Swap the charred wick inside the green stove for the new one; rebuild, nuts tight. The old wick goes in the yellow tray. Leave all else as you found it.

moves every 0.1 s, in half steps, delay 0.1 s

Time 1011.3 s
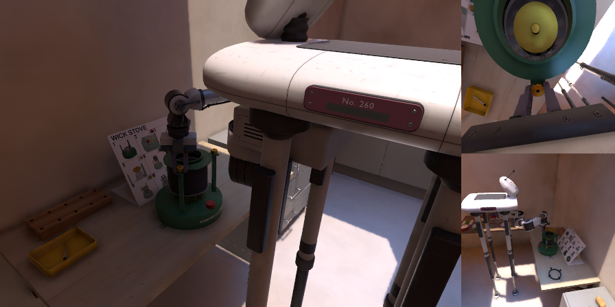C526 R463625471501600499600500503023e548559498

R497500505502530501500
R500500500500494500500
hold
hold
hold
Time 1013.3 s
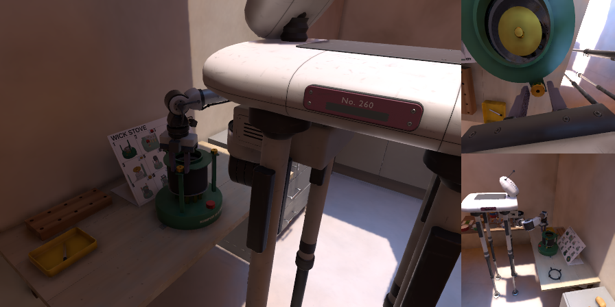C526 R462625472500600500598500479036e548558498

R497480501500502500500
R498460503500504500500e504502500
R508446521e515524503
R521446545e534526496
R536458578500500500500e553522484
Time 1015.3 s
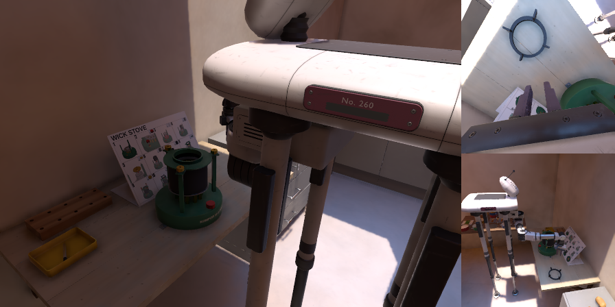C526 R505640564500600499524499403024e565579495

R530608569503576499500
R519610548502554501500
R509592527502530501500
R502564511
R498532503
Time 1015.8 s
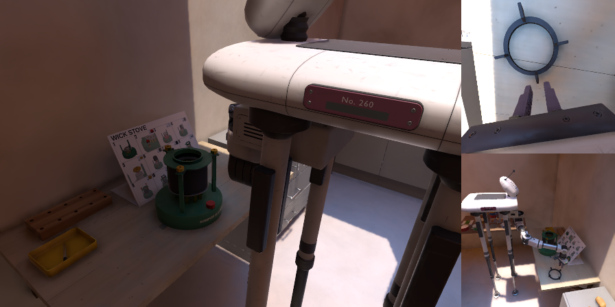C526 R511666577499600499474499403024e557593500

R499514502501502498500
hold
R498500499
hold
hold
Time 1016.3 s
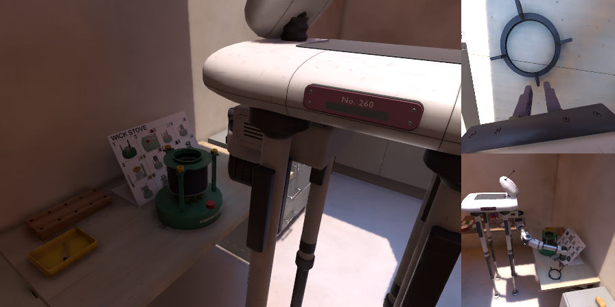C526 R511668577500600500473500404024e556595500

hold
R503524499
R506546499
R503554499
R500544500
R500524500
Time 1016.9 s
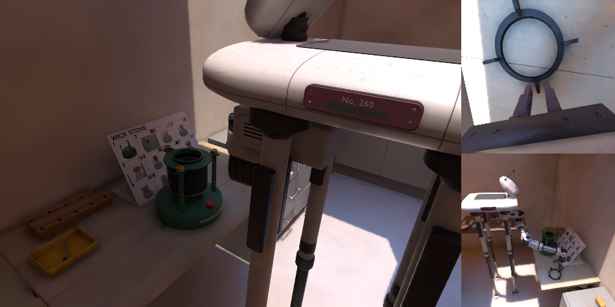C526 R512676577500600500473500404024e556599500

R500508500
hold
R500500500500500500476
hold
hold
hold
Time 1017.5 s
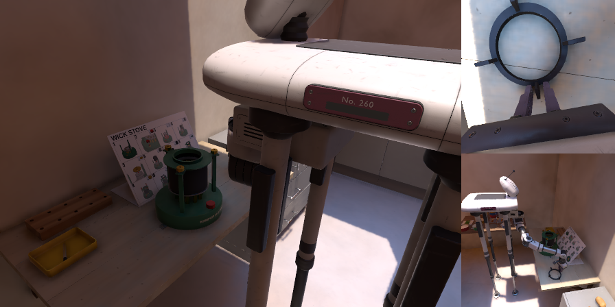C526 R512679577500600500473500404014e555600500

hold
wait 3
R500480500
R500456500502496501500
R501424498500476500500
R499404494499450497500
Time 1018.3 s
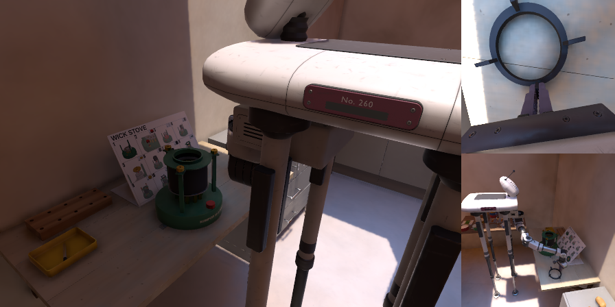C526 R511675577499600500474500403005e556598500

R494404494499424497500
R492416490501406498500
R490426486498396499500
R488428485499394497500
R485430483501394498500
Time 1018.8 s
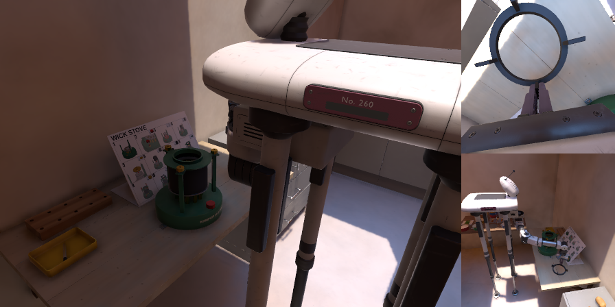C526 R510653575499600500543500410005e559587499

R484432480501394498500e506474494
R480434475501394498500
R477436473501394498500
R472440470501394498500
R471444467501394498500
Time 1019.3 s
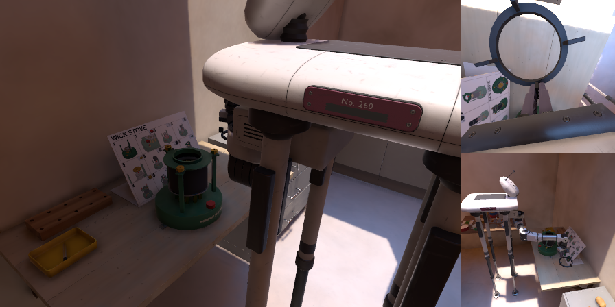C526 R505636569499600500599501484005e560579498

R469446463501394498500
R467450460503394499500
R463454457502394501500
R461458456500396500500
R460464455500396500500
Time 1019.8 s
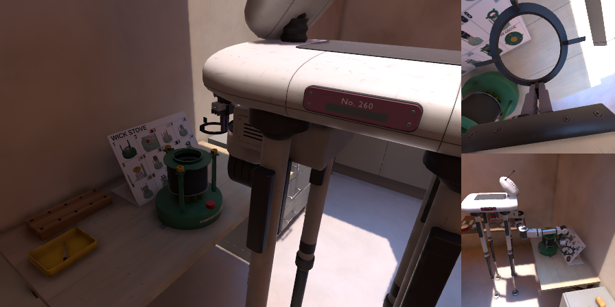C526 R497622559500600500569500573005e561574497

R456468453502394501500
R456472450502394501500
R456474450500394500500e494488501
R455478448500396500500e490478501
R454482446499396502500e489486502
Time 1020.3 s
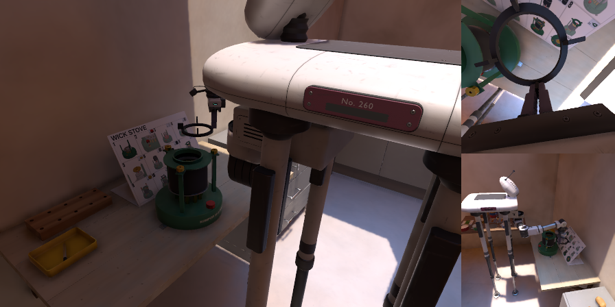C526 R486614547501600500479500598005e559571497

R454486446499394502500
R454488446499394502500e485488505
R452492448500394500500e483480504
R454494446500396500500e480492509
R454496446497396501500
